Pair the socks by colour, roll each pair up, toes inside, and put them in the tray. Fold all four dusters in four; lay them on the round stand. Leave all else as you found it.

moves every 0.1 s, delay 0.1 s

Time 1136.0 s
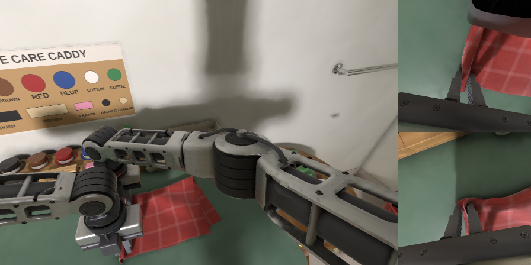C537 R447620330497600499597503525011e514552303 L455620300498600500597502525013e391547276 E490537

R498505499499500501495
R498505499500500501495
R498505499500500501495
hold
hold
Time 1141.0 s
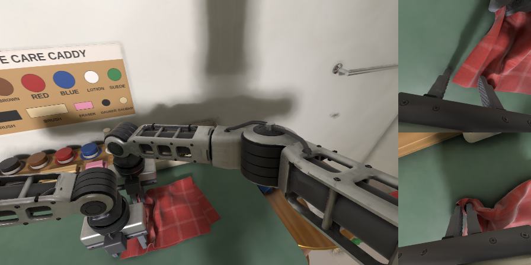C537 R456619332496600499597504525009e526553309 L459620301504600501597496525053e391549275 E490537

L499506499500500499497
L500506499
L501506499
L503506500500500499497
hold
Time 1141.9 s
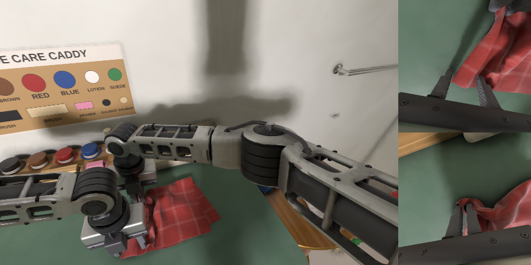C537 R457619332496600499597504525009e526553309 L459620301504600501597496525045e391549276 E490537

L506506501500500498497
L506506501
L506506500501500498497
L506506501
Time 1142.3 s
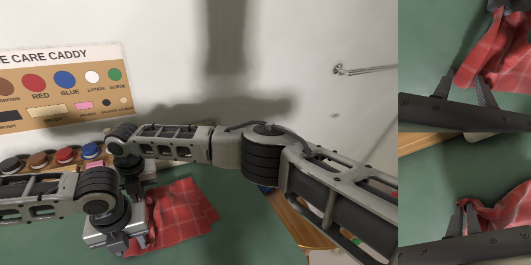C537 R457619332496600499597504525009e526553309 L460620301504600501597495525040e392549276 E490537

L506506501500500498497
L507506501
L506506501500500498497
L506506501
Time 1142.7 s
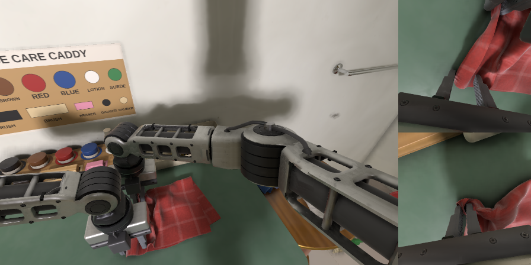C537 R457619332496600499597504525009e526553309 L461620302505600502597495525035e392549276 E490537

L505506501500500498497
L506506501
L505506500501500498497
L506506501
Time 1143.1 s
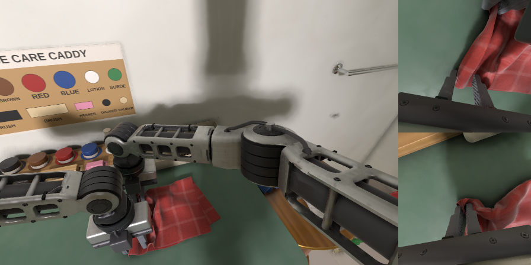C537 R457619332496600499597504525009e526553309 L462620302506600502597494525029e393549277 E490537

L505506500500500498497
L506506501
L505506500500500498497
L506506501
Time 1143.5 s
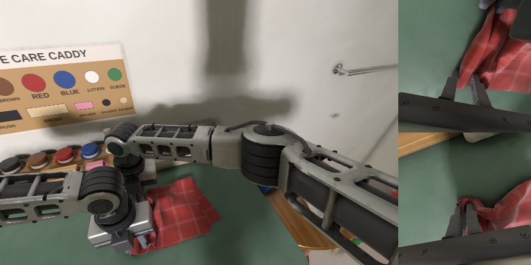C537 R457619332496600499597504525009e526553309 L463620302507600502596493525023e393550277 E490537

L504506500500500498497
hold
L503506500500500499497
hold
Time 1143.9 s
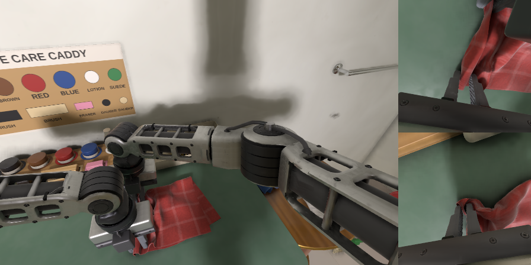C537 R457619332496600499597504525009e526553309 L463620302508600502596492525017e393550277 E490537

L501506500500500499497
hold
L500506499500500500497
hold
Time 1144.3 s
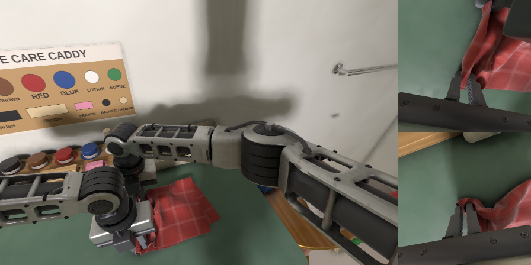C537 R457619332496600499597504525009e526553309 L464620302509600503596491525013e393550277 E490537

L500506499499500501497
hold
L500506499499500500497
hold
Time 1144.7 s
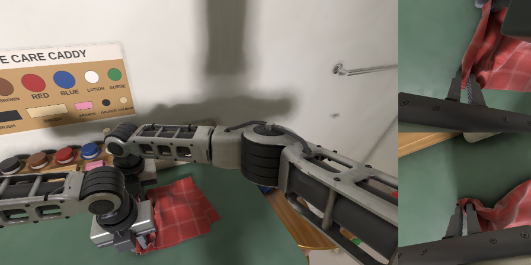C537 R457619332496600499597504525009e526553309 L464620302508600503596492525013e393550277 E490537

L500506499500500500494
L500506499500500500494
L500506499499500500494
L500506499499500500494
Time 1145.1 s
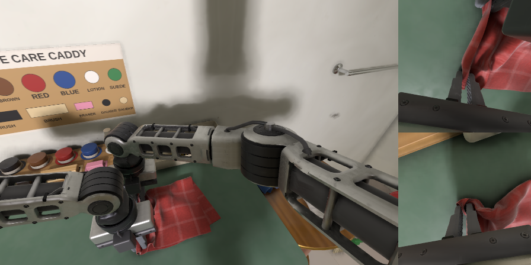C537 R457619332496600499597504525009e526553309 L464620302508600503596491525010e393550277 E490537

hold
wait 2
L502506500499500500490
hold
hold
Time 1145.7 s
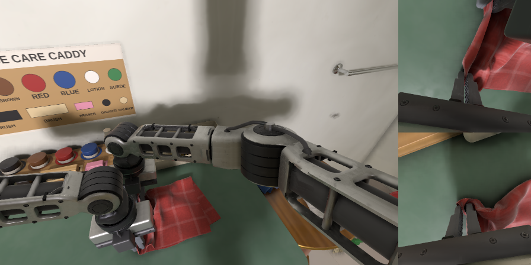C537 R457619332496600499597504525009e526553309 L463620302508600502596492526004e393550277 E490537

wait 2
R500499501 L502504500500501500500
R499497501 L501501499
R499494500500500499500 L500497499500501501500
R498492500500501499500 L499493499499501501500
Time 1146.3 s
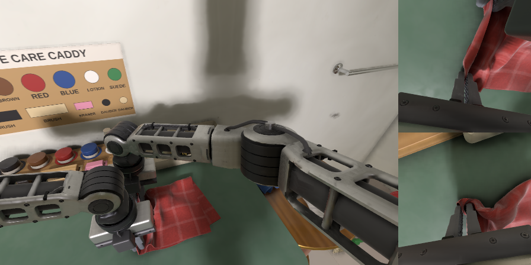C537 R456618331497600499597503525009e526552309 L463619302507600502597493525004e393549277 E490537

R498490500 L498489499499501502500
R498490500501501499500 L497488499499501502500e500489503
R498491500 L497488498499501502500
R498491499500501499500 L497489498500501502500
